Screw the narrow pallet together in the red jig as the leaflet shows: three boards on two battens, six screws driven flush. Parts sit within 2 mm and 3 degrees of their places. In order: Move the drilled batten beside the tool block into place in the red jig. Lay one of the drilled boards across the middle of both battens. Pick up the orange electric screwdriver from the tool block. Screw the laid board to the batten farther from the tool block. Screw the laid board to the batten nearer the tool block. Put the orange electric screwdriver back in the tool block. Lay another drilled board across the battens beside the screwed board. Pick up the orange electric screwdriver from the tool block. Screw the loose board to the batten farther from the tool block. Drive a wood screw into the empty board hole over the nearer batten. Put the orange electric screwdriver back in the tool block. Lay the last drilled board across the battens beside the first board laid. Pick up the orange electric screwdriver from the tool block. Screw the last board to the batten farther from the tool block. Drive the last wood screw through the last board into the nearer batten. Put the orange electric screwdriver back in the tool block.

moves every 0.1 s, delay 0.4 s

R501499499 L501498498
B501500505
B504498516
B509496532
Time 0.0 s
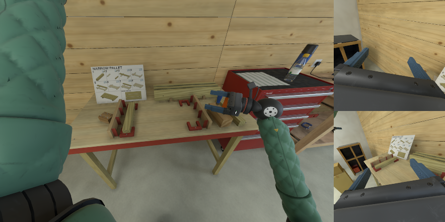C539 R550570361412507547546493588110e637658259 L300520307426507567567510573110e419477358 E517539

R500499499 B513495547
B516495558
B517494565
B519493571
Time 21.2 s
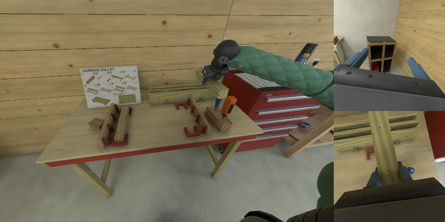C540 R560572404503584554598486516045e669555323 L287519211404507528528510595110e371477309 E491539

R484535498500500499500e486518513
R491541498e491519507
R494545498e495521503
R498547498e497523500
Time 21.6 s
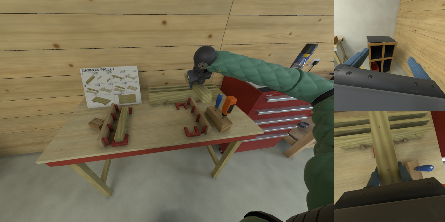C540 R543577402508584554597481515045e657555337 L287519211404507528528510595110e371477309 E491539

R500547498e500522498
R501544498e499521498
R501542498e497519499
R500533499e497515500
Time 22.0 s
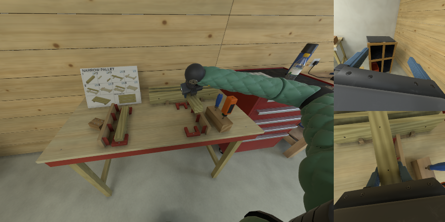C540 R537596401509584554597480515045e654563340 L287519211404507528528510595110e371477308 E491539

R500526499e497514500
R501518498e498509500
R501511498
R501505499
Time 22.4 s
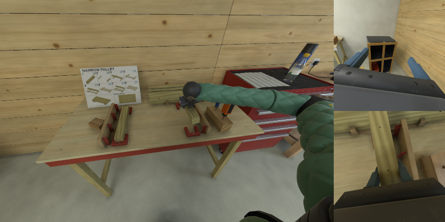C540 R537615401509584554597480515045e654571339 L287519211404507528528510595110e371477309 E491539

R500500499
hold
hold
hold
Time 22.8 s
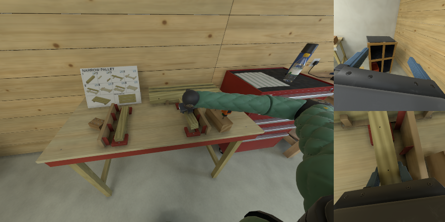C540 R537625401509584554597480515045e654575338 L287519211404507528528510595110e371477309 E491539

hold
R501498499
hold
hold
R501498499
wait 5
R500502498
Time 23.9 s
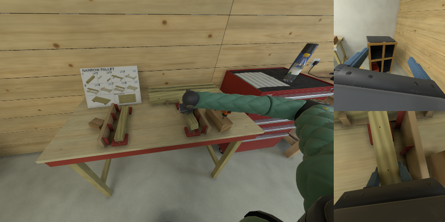C540 R537626401509584554597480515045e654575338 L287519211404507528528510595110e371477309 E491539

R501506498501500499500
R501508498
R500507498
R499503500500499500500
R498500501
R498498502500499500500
R498498502
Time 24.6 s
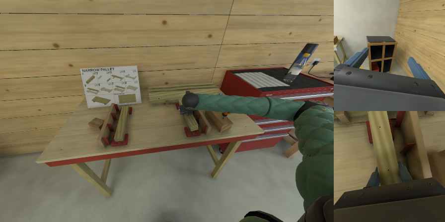C540 R537628401509583555597479515045e654577338 L287519211404507528528510595110e371477309 E491539

R499498501501499501500
R499500501503499501500
R500501500
R499500500503499501500
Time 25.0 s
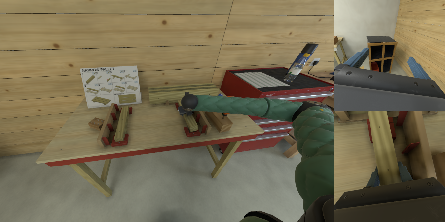C540 R537630402509583554596479516045e653578338 L287519211404507528528510595110e371477309 E491539

R498499499502500501500
R496498499501502501500
R497498499500502504500
R499499499499500508500
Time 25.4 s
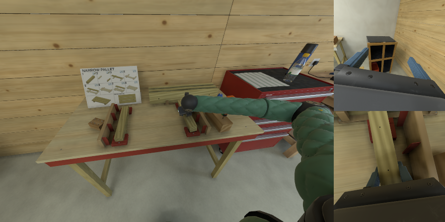C540 R536631402508582556597479516045e653578339 L287519211404507528528510595110e371477309 E491539

R500500498499501509500
R500500498499501509500
R500500498499500509500
R500500498500500509500
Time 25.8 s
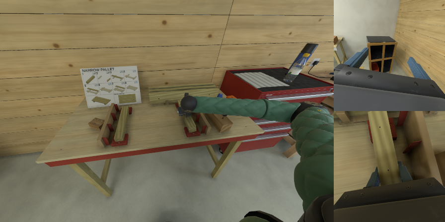C540 R536631402508582557597481514045e653579338 L287519211404507528528510595110e371477309 E491539

R501501498500500505500
R501502499500500502500e501499499
R501503499
R501503499
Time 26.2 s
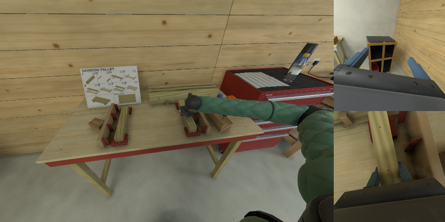C540 R536632402496583555599495514045e657580333 L287519211404507528528510595110e371477309 E491539

R501504499
R501503499
hold
hold
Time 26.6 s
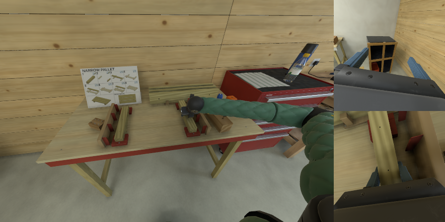C540 R536634402492583555599500514045e660580331 L287519211404507528528510595110e371477309 E491539

R500500499500500500521
hold
hold
hold
